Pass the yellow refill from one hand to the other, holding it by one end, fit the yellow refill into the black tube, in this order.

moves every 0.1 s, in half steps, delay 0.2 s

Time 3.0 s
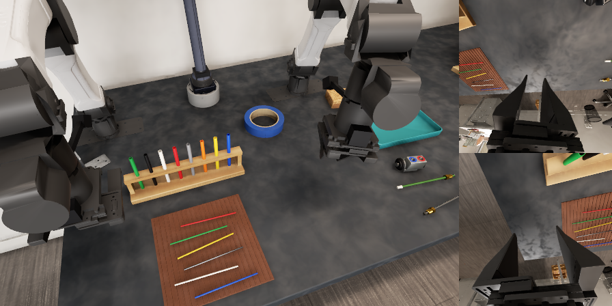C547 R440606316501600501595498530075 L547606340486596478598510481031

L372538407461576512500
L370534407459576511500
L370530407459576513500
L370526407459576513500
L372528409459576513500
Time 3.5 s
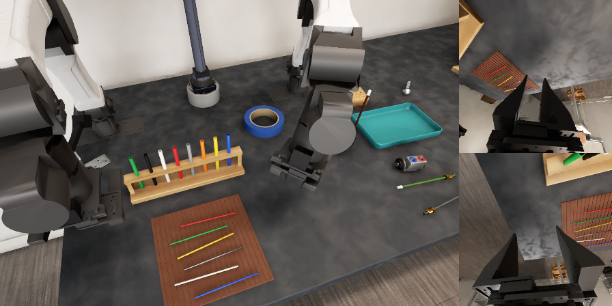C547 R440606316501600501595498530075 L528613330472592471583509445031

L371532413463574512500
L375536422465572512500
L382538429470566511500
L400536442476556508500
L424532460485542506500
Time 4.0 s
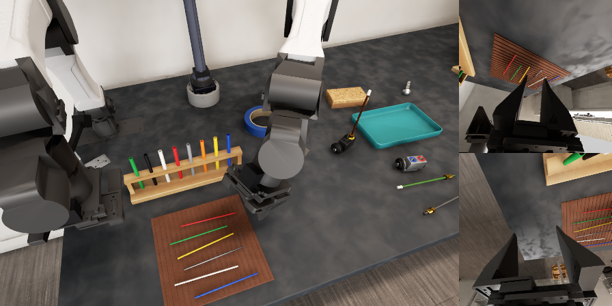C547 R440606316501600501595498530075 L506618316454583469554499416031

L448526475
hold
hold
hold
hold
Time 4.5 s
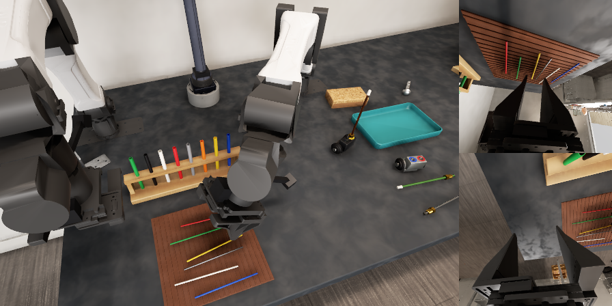C547 R440606316501600501595498530075 L497621311447580471540493409031

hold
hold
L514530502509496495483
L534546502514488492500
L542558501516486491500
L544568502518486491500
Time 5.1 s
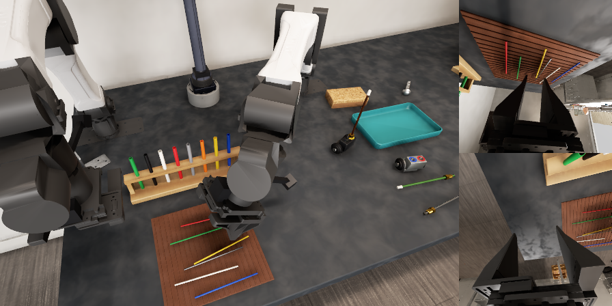C547 R440606316501600501595498530075 L498621311447580471540493408031

L540568503518488491500
L532564503515490493500
L521558506515494494500
L513550506
hold
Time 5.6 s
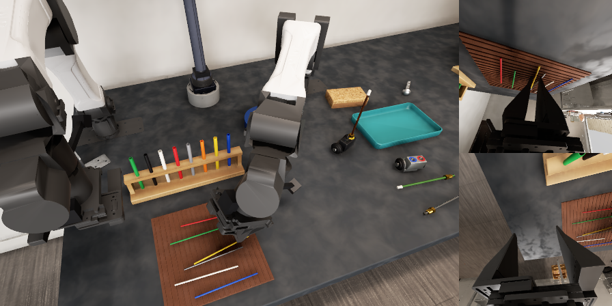C547 R440606316501600501595498530075 L503628311451583473544497410014

hold
L507532505509496497486
hold
hold
hold
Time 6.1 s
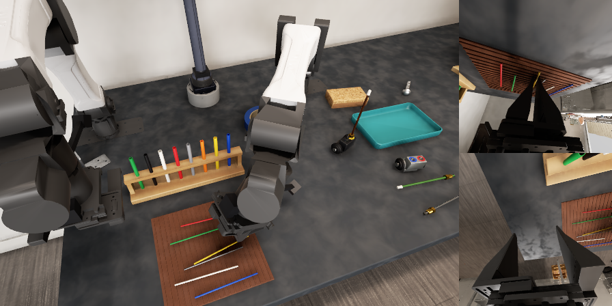C547 R440606316501600501595498530075 L503629311451583475544499410002

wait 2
R523488496491506482461 L496478487491500505500
R548474492484510463500 L484424477475502514500
R570456492475514445500 L471380481462510530500
R588434495469518432500 L463344492453518549500
R594416496464520427500 L465324512451522563500
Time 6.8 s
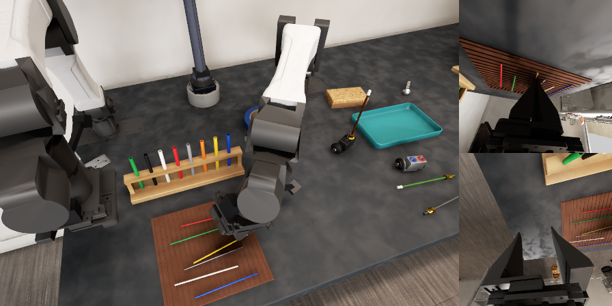C547 R441606316503600501595497530045 L503629311451583474544499410002

R596408494462520425500 L471324527452524569500
R594408494464518425500 L483344542458526570500
R592408496466516425500 L489374555464526567500
R594408498466516425500 L489398565471528564500
R595404500466514425500 L490408571475528563500
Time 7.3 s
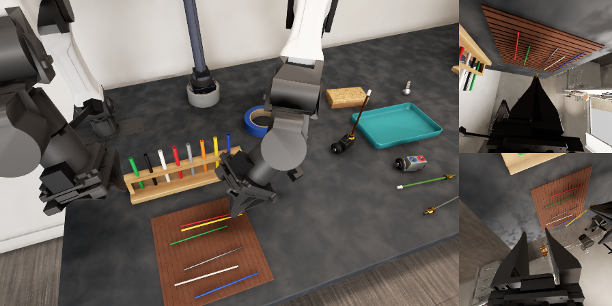C547 R453595317534592482592471525036 L500610315431563466539493408002

R595400500466514425500 L494412570478526557500
R593396500464514425500 L499416565479522551500
R591396499464514427500 L505432554483516540500
R587400503466514429500 L509452544489510529500
R580422508470514438500 L507470532
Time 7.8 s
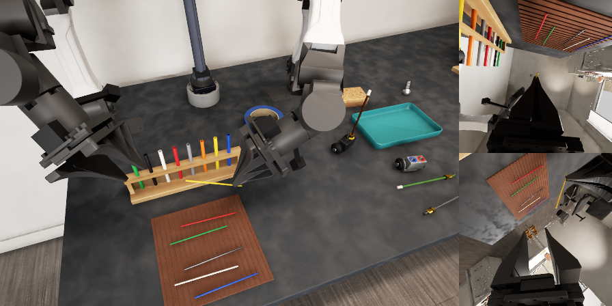C547 R466582318563568462578443526036 L501600328411536470530496405002

R571446514476514449500 L504478521496504511500
R557480522488508465500 L502482513
R540506525497504481500
R522514516501502492500
hold
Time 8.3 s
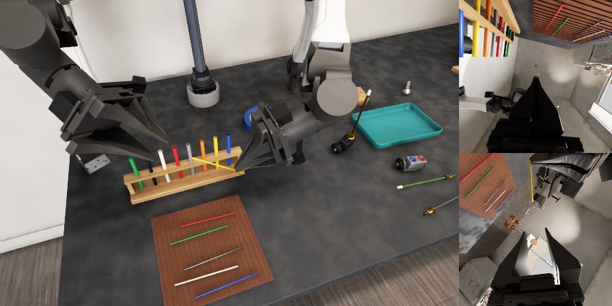C547 R477574322575546452563428530036 L503598332408528472528497404002

hold
hold
R513510494497504495490
R526520492495506491500
R537540496
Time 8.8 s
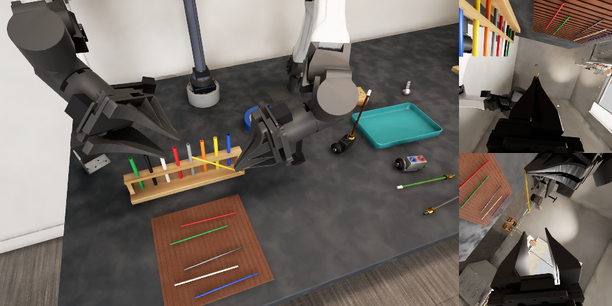C547 R480576323577544453560426529036 L502597332408527472528497404002

R544556504499506492500
R541560509501504494500
R537558510505504497500
R529548509504502499500
R519538507504502501500
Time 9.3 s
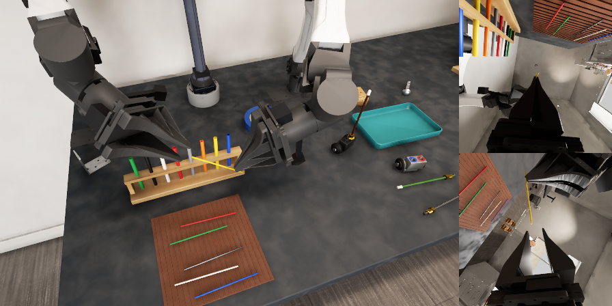C547 R484582325578542453559425530026 L502597332408527473528497404002

hold
hold
R504516499
hold
R504516501504502501474
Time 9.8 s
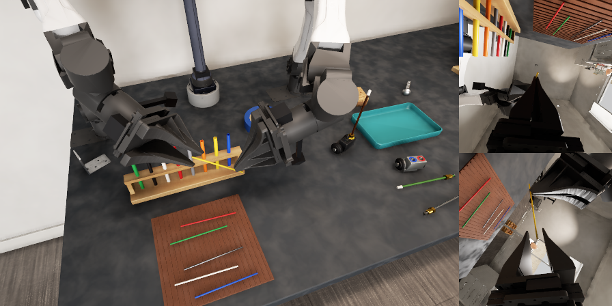C547 R487587327578542454558424529026 L502597332408527472528497404002

hold
hold
hold
hold
hold
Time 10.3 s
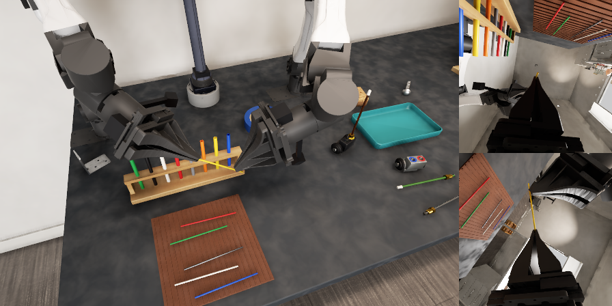C547 R488586327578542453558424529001 L502597332408527473528497404002

L501482506495500503538
hold
hold
hold
hold
hold
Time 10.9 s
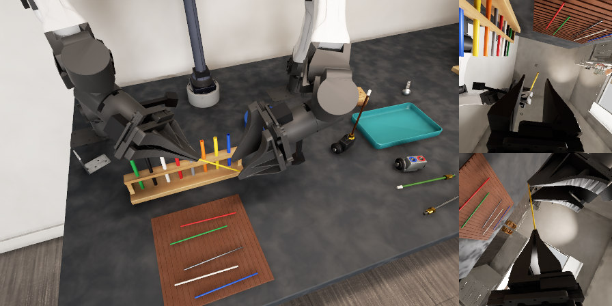C547 R488586327578542453558424529001 L502597332408527472528498404040

R480510501502502513500 L518502513506502491500
R441498502500500533500 L545538532524500470500
R403484510493502552500 L576554543537502450500
R373460521482506568500 L602542544540502434500
R358436534469508576500 L614526532537502429500
R352434560460510578500 L614520520532502430500
R349450577459514582500 L598514507524500441500
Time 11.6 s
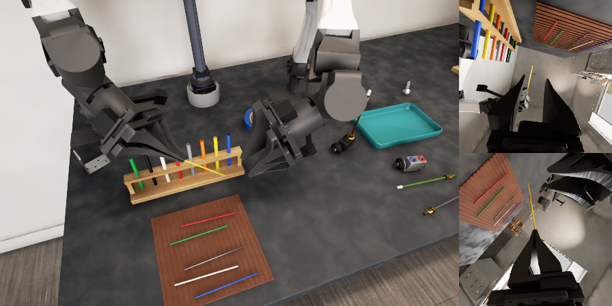C547 R479585326570553451570434529001 L509598333413542475528500404040

R349468590463516583500 L572506492513500458500
R358474593466516579500 L549504486507498471500
R371468587467514572500 L530506489503498482500
R400466574472510558500
R438474554480506543500
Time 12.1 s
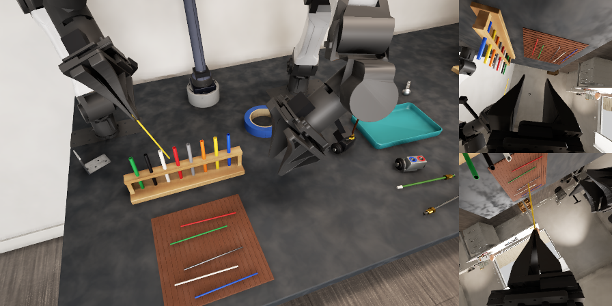C547 R461574339548560435588470537001 L521596331426564477529498404040

R470490531490504533500 L511512496503500494500
R494508509498502524500
R505518497503502517500
R509516493506502513500
R507510495
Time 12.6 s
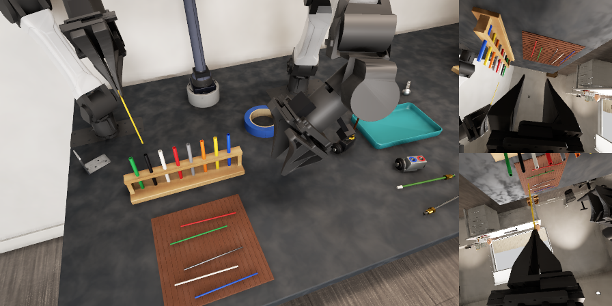C547 R455571348536562430591492540001 L522596331428565477529498404040

hold
R500496498
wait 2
R501506494501498508500
R506518491502494514500
R508522489
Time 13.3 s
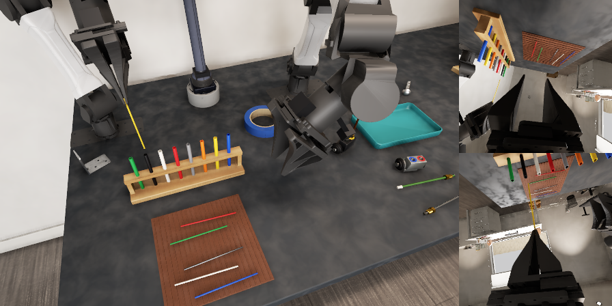C547 R456574347533565432592495540001 L522597331428566477529498404040

R506520491502494513500
hold
hold
hold
R507516493503498507500
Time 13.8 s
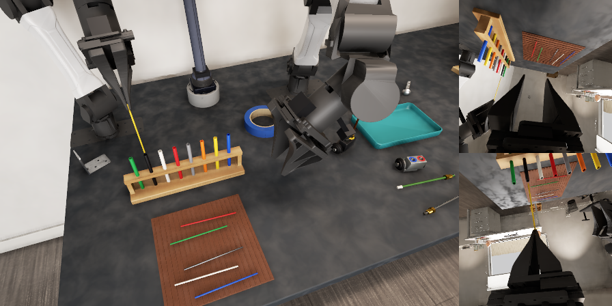C547 R457576346531568434591499541001 L522597331428566477529498404040

R512526492507500509500
R512530490508500510500
R512526492508500510500
hold
hold
hold
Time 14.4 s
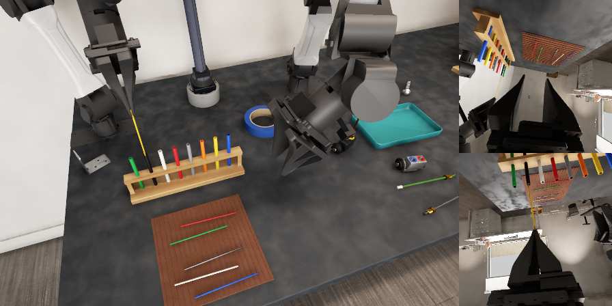C547 R458579346528571436591501541001 L522597331428566477529498404040

hold
R509506493495498491500
R515514486491496482500
R517536485489496480500
R519560483490496478500
R519576483491498482500
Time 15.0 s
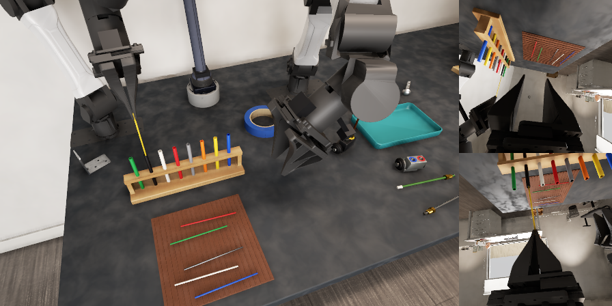C547 R458581345528572436591501541001 L522597331428566477529498404040

R519586485492498486500
R514584490493498491500
R509576495495498493500
R504558499497498495500
R502542500498498498500
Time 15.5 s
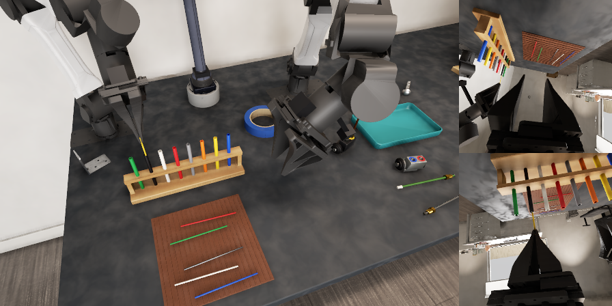C547 R458597345530571436591499542001 L522597331428566477529498404040

R502524500500498498500
R502514500
hold
hold
R500508500500498498523
hold
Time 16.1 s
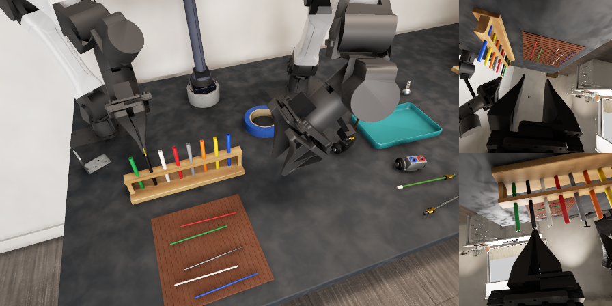C547 R458603345531571436591498542001 L522596331428566477529498404040

hold
R500506500
R498502502500498500500
R486482512505500507500
R474458522510502514500
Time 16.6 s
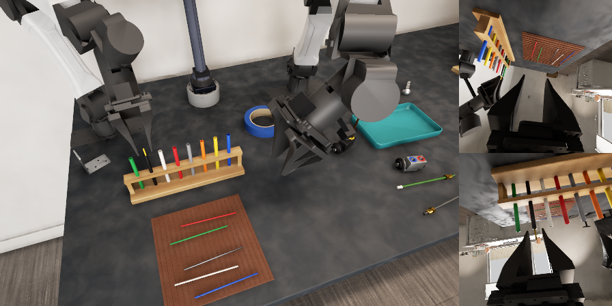C547 R458603345531571436591498542024 L522596331428566477529498404040

R466420533508504512500
R467382537501506506500
R481374529494504497500
R488388524491504492500
R489422516
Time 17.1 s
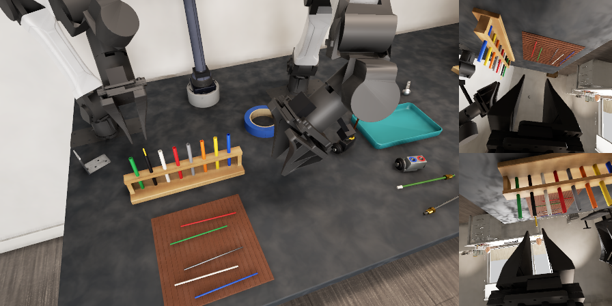C547 R456594347530572437591499542024 L522596331428566477529498404040

R488456510496504497500
hold
R491490505
hold
hold
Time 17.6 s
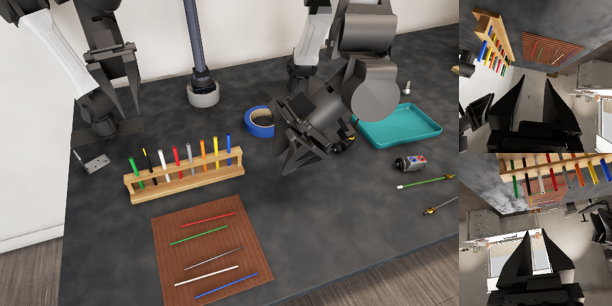C547 R456583350532569435591497542024 L522596331428566477529498404040

hold
hold
hold
hold
hold
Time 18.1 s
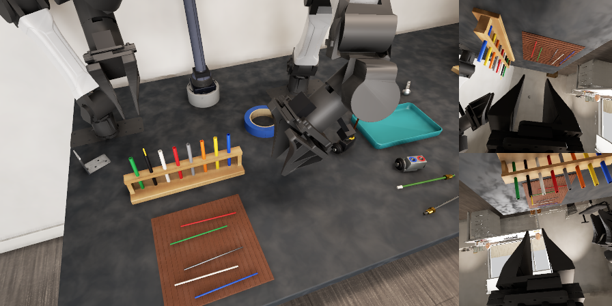C547 R455583350531569435591498542024 L522596331428566477529498404040

hold
hold
hold
hold
hold
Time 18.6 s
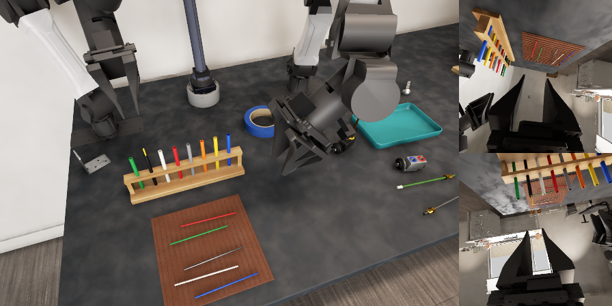C547 R455583350531569435591498542024 L522596331428566477529498404040

done
